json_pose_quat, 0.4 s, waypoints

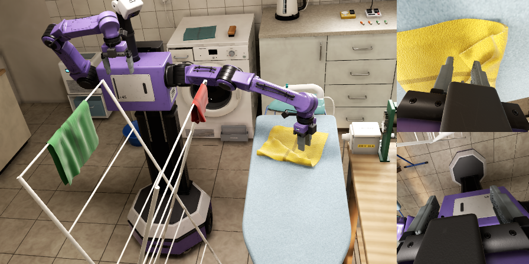R 283 31 1279, 0 0 -100, 0 -100 0, 94. L 334 797 936, 0 0 -100, 82 -57 0, 34. Camera 1804 747 2028, -80 -22 -56, -18 98 -12
{"right": {"position": [0.283, 0.031, 1.279], "rotation": [0.000, -1.000, 0.000, -0.001], "gripper": 0.094}, "left": {"position": [0.334, 0.797, 0.936], "rotation": [0.000, 0.886, 0.464, -0.002], "gripper": 0.034}}

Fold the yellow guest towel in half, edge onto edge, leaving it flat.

{"right": {"rotation": [0.001, -1.000, 0.000, -0.001]}, "left": {"position": [0.335, 0.796, 0.899], "rotation": [-0.001, 0.886, 0.464, 0.000]}}
